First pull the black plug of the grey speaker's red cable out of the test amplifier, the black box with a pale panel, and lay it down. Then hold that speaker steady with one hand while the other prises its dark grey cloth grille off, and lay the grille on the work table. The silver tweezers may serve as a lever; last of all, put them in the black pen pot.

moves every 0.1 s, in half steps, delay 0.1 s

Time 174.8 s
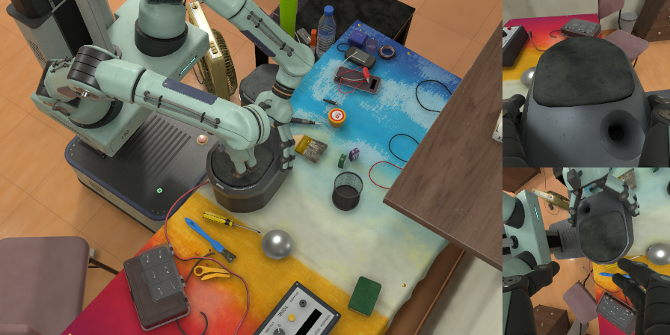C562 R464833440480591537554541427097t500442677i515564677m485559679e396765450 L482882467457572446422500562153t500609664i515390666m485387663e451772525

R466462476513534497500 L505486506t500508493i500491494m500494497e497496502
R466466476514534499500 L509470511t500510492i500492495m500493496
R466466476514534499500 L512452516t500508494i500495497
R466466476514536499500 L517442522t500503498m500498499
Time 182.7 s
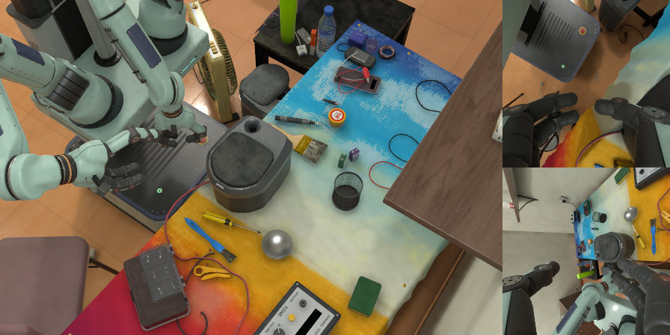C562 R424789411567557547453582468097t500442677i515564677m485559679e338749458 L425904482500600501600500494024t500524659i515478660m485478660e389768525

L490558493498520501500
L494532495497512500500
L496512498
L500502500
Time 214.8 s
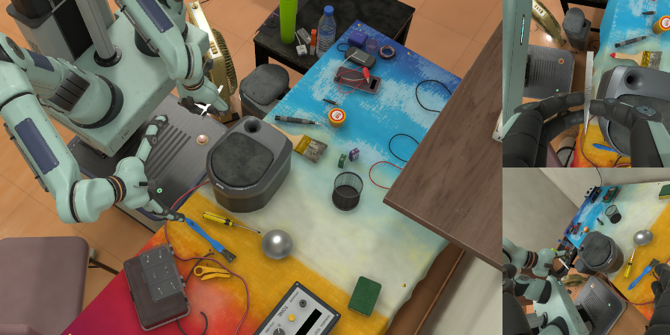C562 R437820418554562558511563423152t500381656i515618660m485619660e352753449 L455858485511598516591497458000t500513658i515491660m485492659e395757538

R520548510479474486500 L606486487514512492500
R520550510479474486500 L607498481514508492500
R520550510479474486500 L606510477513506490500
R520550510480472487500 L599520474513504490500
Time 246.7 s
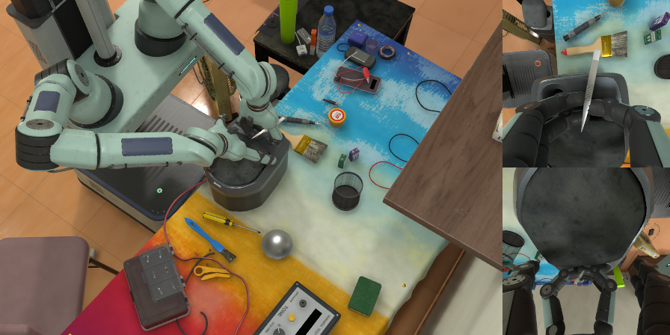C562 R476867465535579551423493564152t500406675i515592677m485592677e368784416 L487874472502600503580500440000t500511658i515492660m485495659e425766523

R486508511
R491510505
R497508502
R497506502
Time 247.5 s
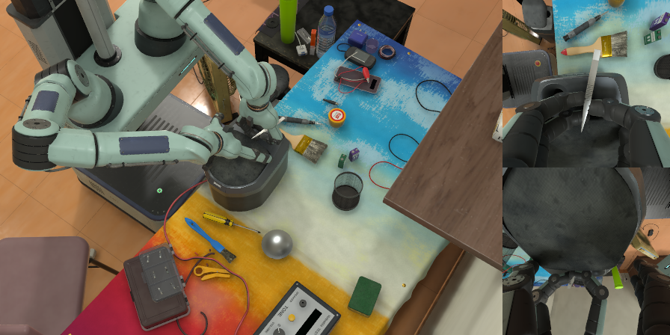C562 R473869466535579551423494564152t500406675i515592677m485592677e367783416 L487874472502600503580500440000t500511658i515492660m485495659e425766523

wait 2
R502496499
R505492496 L498498501
R510488493
R514488492 L500496500498500501500
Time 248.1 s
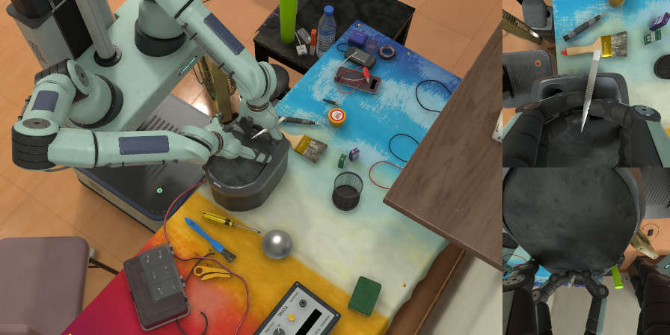C562 R474868466535579551423493564152t500406675i515592677m485592677e367783416 L487874472502600503580500440000t500511658i515492660m485495659e425766523

R517492489 L500494500497500502500
R516496488 L500494500497500502500
R510502493 L501494502497500502500
R503506498 L501494502497500502500
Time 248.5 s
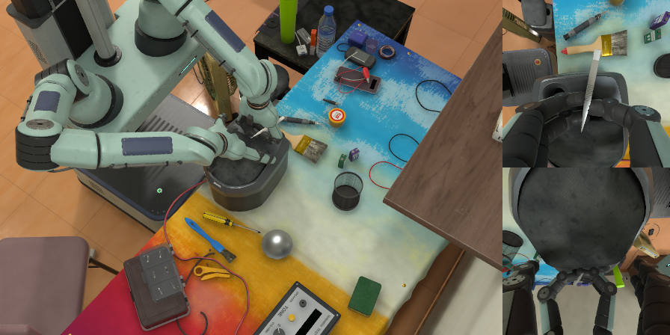C562 R477867463535579551423493564152t500406675i515592677m485592677e369785416 L487873472500600501580500440000t500511658i515492660m485495659e426765524

R500504500 L501494502497500502500m500502500
L500494500497500502500t500493495i500508496m500503499
Lt500492494i500509495
Lt500491494m500504498
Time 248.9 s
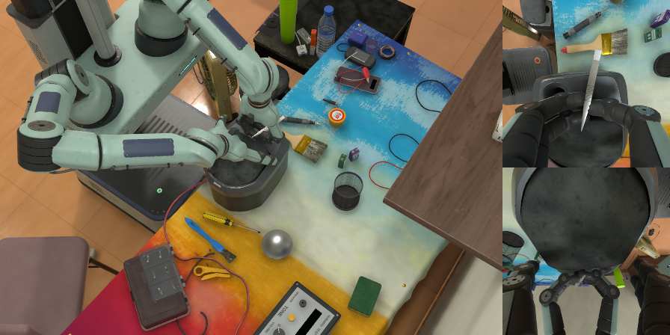C562 R477868463535579551423493564152t500406675i515592677m485592677e369785416 L487873472499600499580500440000t500511659i515492660m485495660e427764525

hold
hold
hold
hold
hold
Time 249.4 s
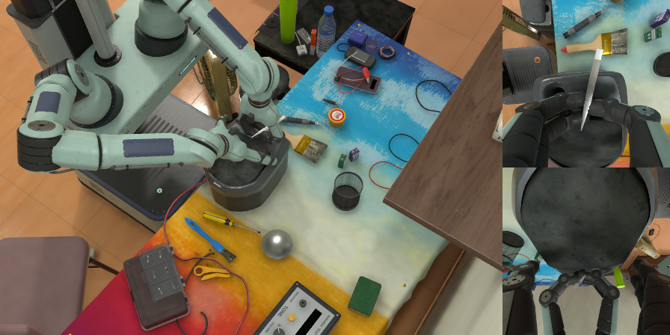C562 R477868463535579551423493564152t500406675i515592677m485592677e369785416 L487873472499600499580500440000t500511658i515493659m485495660e427764525

hold
hold
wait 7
L500500500500502500500
L500504500500504500500
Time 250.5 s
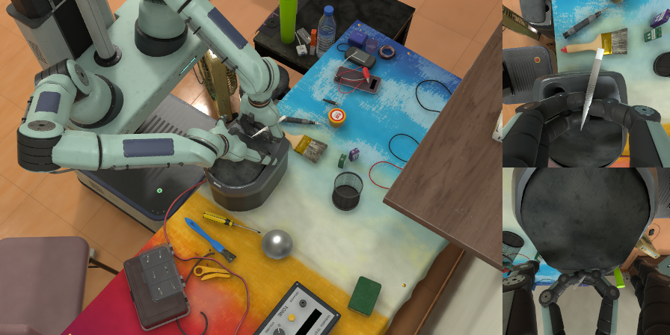C562 R477868463535579551423493564152t500406675i515592677m485592677e369785416 L487873472499600499580500440000t500511658i515493659m485495660e427764525

L498506501
L497506502502502499500t500493495i500507497m500503498
L492504506t500494496i500506498m500501499
L489500509
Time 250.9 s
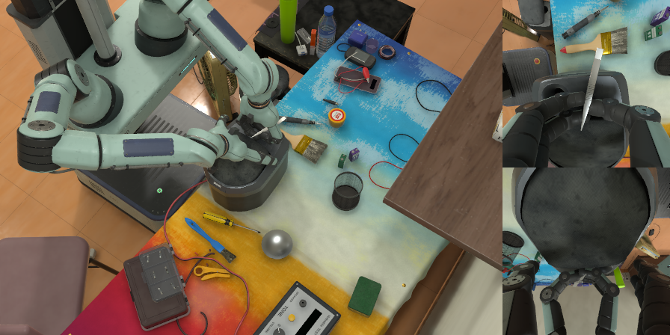C562 R477868463535579551423493564152t500406675i515592677m485592677e369785416 L486874473500600500579500439000t500511658i515493659m485495659e427765525

L489498509
L492496506
L494496502
L497494502
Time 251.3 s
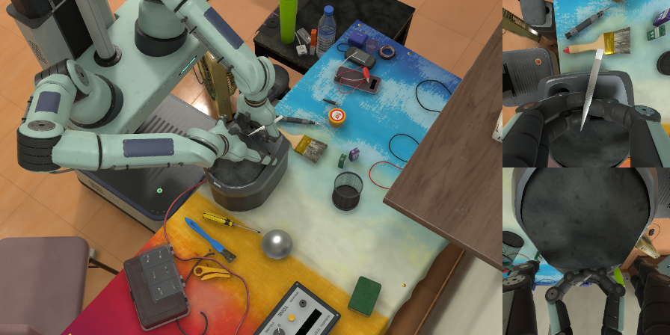C562 R477868463535579551423493564152t500406675i515592677m485592677e369785416 L484874474500600500579500439000t500511658i515493659m485495659e425763526

L498492501500500503500
L501492502
L501494502498500501500m500502499
L500494500t500492495i500507497m500503498
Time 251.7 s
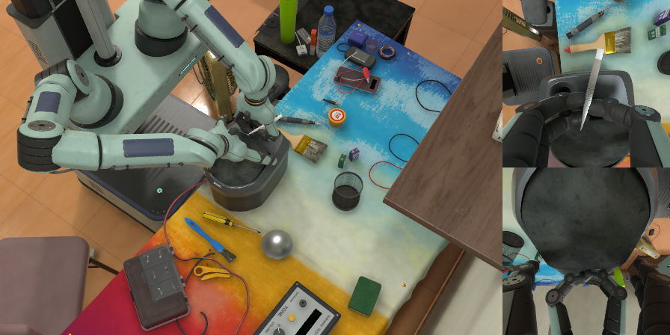C562 R477868463535579551423493564152t500406675i515592677m485592677e369785416 L484873474499600499579501439000t500511658i515493659m485494660e426763526

Lt500491494m500504497
Li500508497m500505497
hold
Rt500502501i500498500m500497500
Ri500498501m500493502
Rm500492502
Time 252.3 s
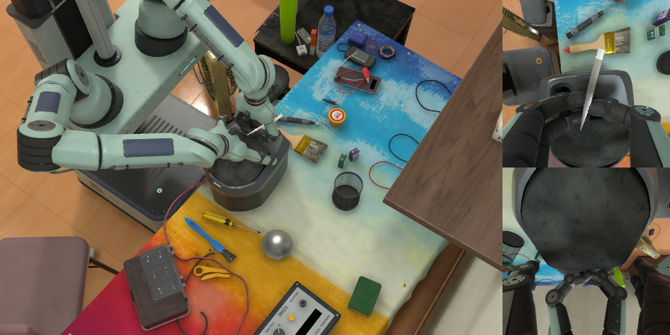C562 R477868463535579551423493564152t500407676i515591677m485590677e369785416 L484873474499600499579500439000t500511658i515493659m485495660e425763527

Rm500492502
Rm500493501
Rm500494501
Rm500494501
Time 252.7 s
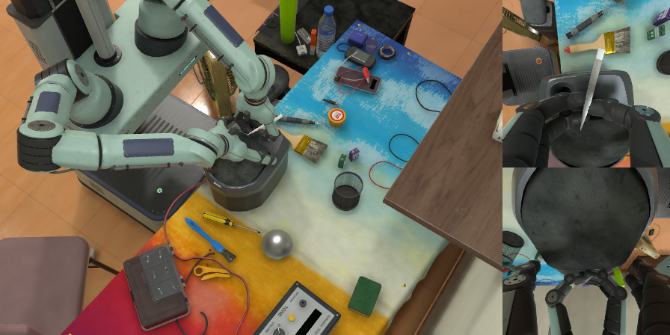C562 R477868463535579551423493564152t500408676i515591678m485581679e369785416 L484873474499600499579500439000t500511658i515493659m485495660e425763527

Rm500494501
Rm500495500
Rm500495500
Rm500496500
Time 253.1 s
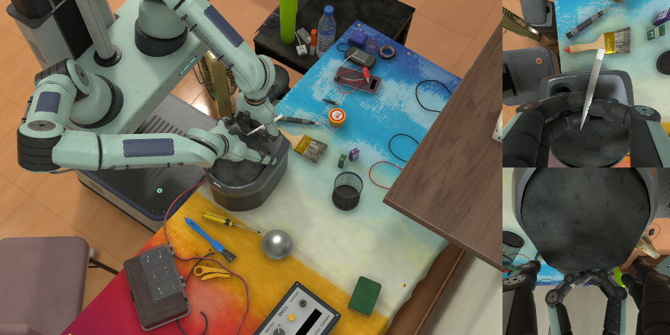C562 R477868463535579551423493564151t500408676i515591678m485573680e369785416 L484873474499600499579500439000t500511658i515493659m485495660e425763527

Rm500495500
Rm500495500
Rm500495499
R497504500505500496500m500495499
R495510496510500493500m500495499e483536475
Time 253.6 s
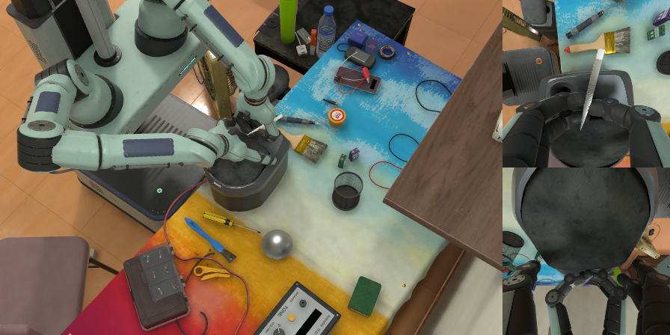C562 R477868464536578552423493564148t500408676i515591678m485566679e368786415 L484873474499600499579500439000t500511658i515493659m485495660e425763527

R496514495512500493500m500494499e479548466
R498512497512500493500e483550468
R500508500508500494500e488540474
R500508500e492528483
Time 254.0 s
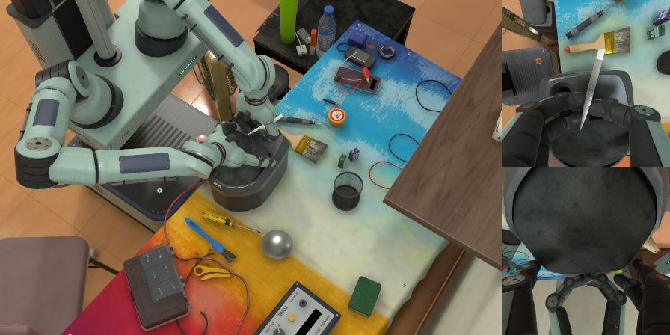C562 R476870463540572557423492563145t500408676i515591678m485561678e365795409 L484873474499600499579500439000t500511658i515493659m485495660e425763527

R500504500
hold
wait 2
Li500507498m500505496
R498500501499500498500
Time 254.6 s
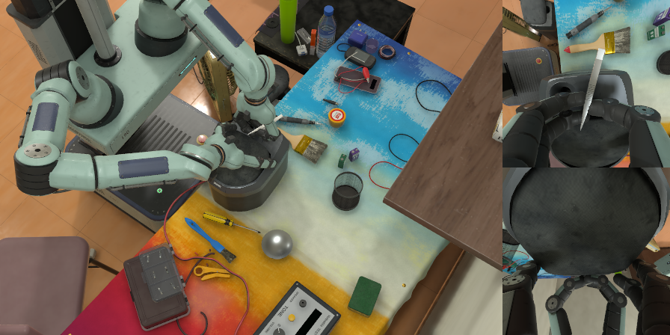C562 R476871463540572557423492563145t500408676i515591678m485561678e365796408 L484873474499600499579500439000t500511658i515493659m485495660e425763527

hold
hold
R500500500
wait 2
Rt500500498i500502498
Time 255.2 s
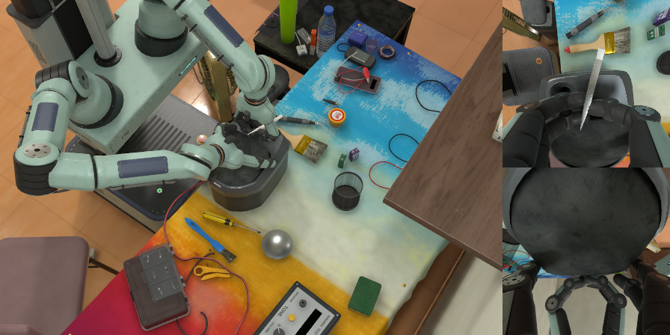C562 R476871463540572557423493563145t500408676i515591678m485561678e364796408 L484873474499600499579500439000t500511658i515493660m485495660e425763527

hold
Rt500501499i500501498
Rt500506501i500498500
Rt500508501i500496501
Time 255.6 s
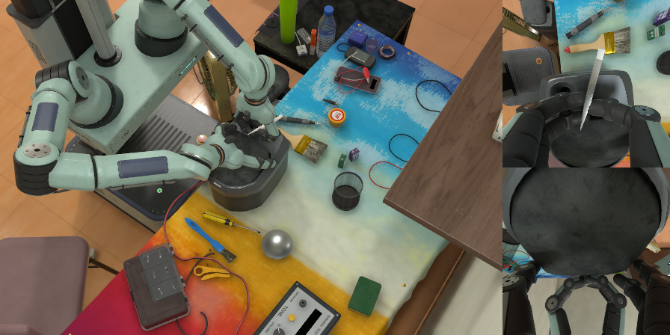C562 R476871463540572557423493563144t500410675i515591677m485561678e364796408 L484873474499600499579500439000t500511658i515493660m485495660e425763527

Rt500508501i500495501
Rt500507501i500495501
Rt500506501i500495501
Rt500506501i500495500
Rt500507501
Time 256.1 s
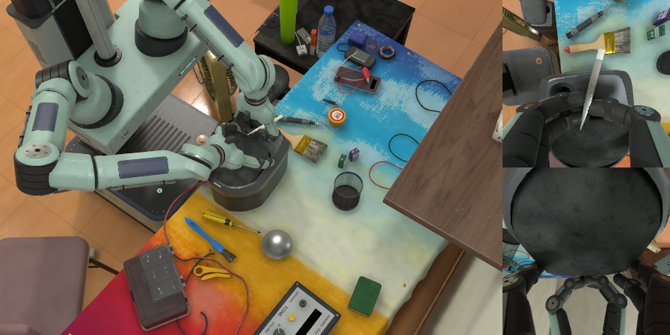C562 R477871463540572557423493563135t500416676i515586677m485561678e364796408 L484873474499600499579500439000t500511658i515493660m485495660e425763527

Rt500509501
Rt500511502
Rt500514503
Rt500517503
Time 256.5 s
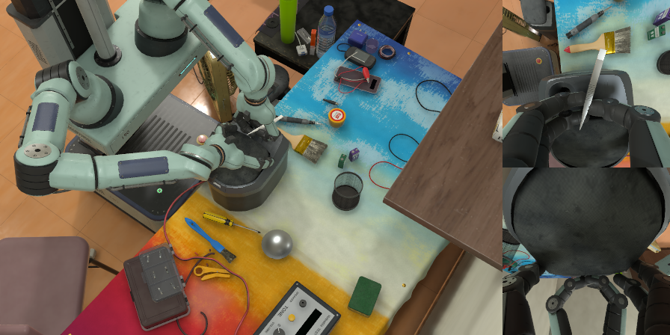C562 R477871463541572557423493563131t500420676i515586676m485561678e364797408 L484873474499600499579500439000t500511658i515493660m485494660e425763527

Rt500518503
hold
Li500506498m500507495
Rt500495499
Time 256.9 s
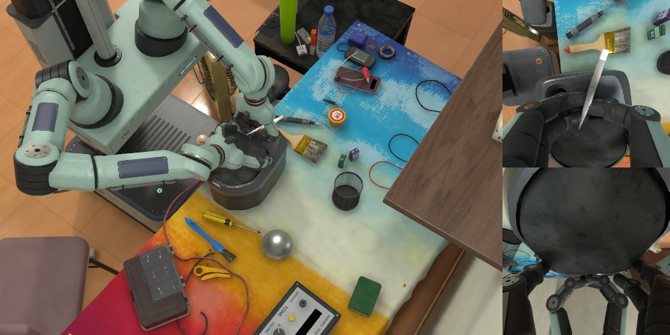C562 R477871463541572557423494563126t500427678i515590675m485561678e364796408 L484873474499600499579500439000t500511659i515493660m485493661e425763526

Rt500490498
Rt500486496
R502500499t500488496
Rt500499499
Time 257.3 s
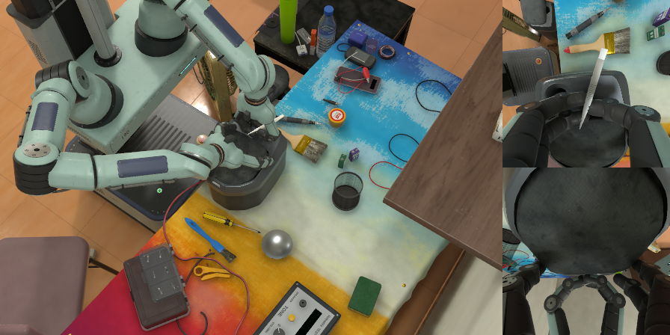C562 R476871463540572557423493563138t500414674i515588676m485561678e364796408 L485873474499600499579500439000t500511658i515493660m485494660e425763527

Rt500506502
Rt500509503
hold
Rt500504501
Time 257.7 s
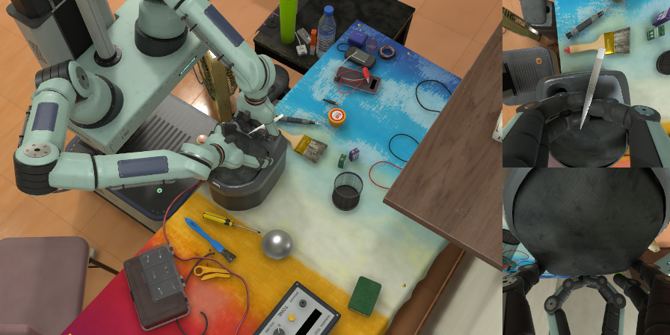C562 R476871463540572557423493563132t500420676i515588676m485561678e364796408 L485873474499600499579500439000t500511658i515493660m485495660e426763527

Rt500506501
Rt500508502
Rt500509502
Rt500509502i500495503
Ri500485504
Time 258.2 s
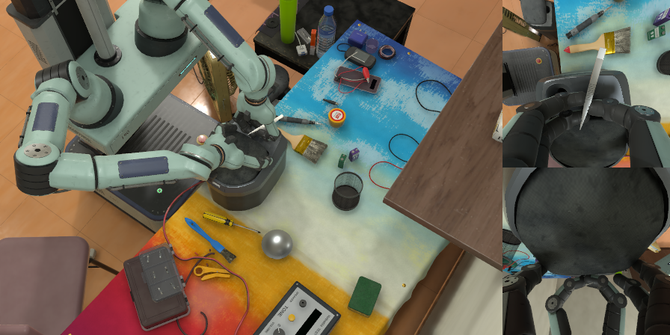C562 R477871463540572557423493563129t500423677i515589676m485561678e364796408 L484873474499600499579500439000t500511658i515493660m485494660e425763526

Rt500507501
Rt500505501
Rt500504500i500487503
Rt500502500
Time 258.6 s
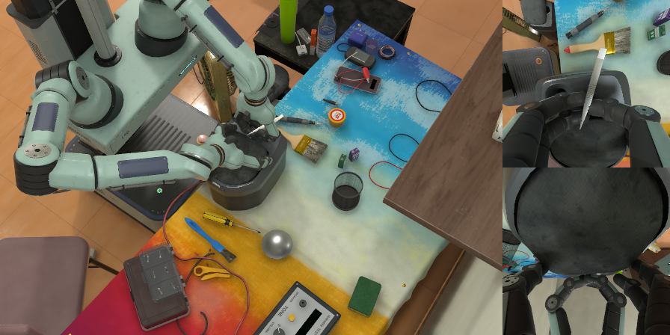C562 R476871463540572557423493563129t500422676i515585676m485561678e364796408 L485873474499600499579500439000t500511658i515493660m485494660e425763526

Rt500501500i500488503
Rt500500501
Rt500499501
Rt500499501
hold
Rt500502501
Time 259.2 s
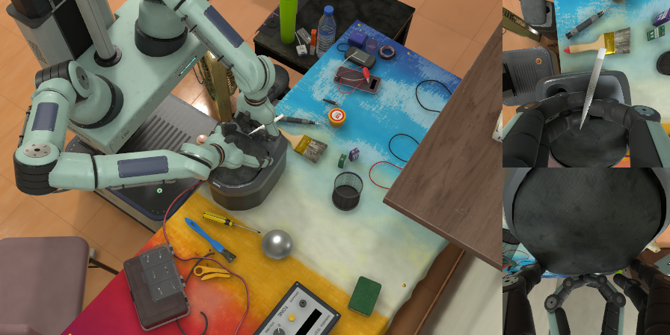C562 R476871463540572557423493563132t500419677i515585676m485561678e364796408 L485873474499600499579500439000t500511658i515493660m485495660e425763526

Rt500504501
Rt500505501
Rt500507504i500499502
Rt500507505i500494504
Rt500507505i500494504
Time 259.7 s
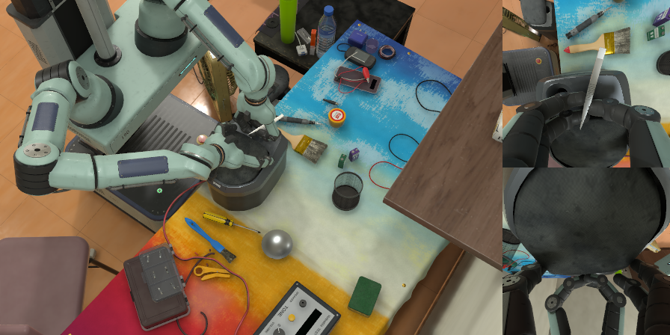C562 R477871463540572557423493563131t500421680i515587677m485561678e364796408 L485873474499600499579500439000t500511658i515493660m485494660e425763526

Rt500509504i500494504 Lt500490494i500507498m500508494
Rt500510504
Rt500507503i500496503
hold
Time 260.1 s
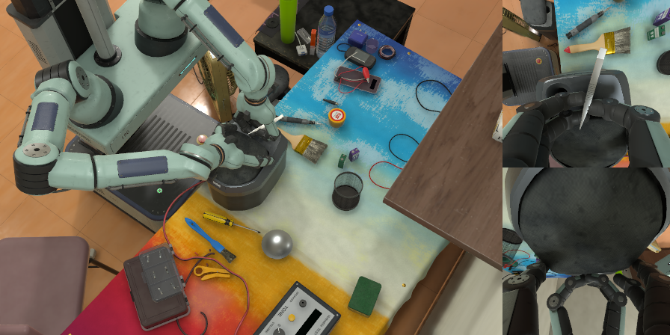C562 R477870462541572557423494563130t500423682i515590678m485561678e364796408 L484873474499600499579500439000t500511659i515493660m485494660e425763527

hold
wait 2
L500500500
R496504505 L500504500
R495504506 L498504501
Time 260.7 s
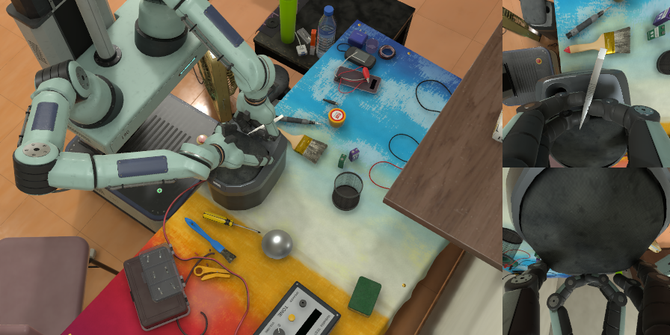C562 R477870463541572557423494563130t500423682i515590678m485561678e364796408 L484873474499600499579500439000t500511659i515493660m485495660e426763526

R495504506 L497502502500500500500
L495500504
R495504504t500479491i500506496 L494498505
L494496505
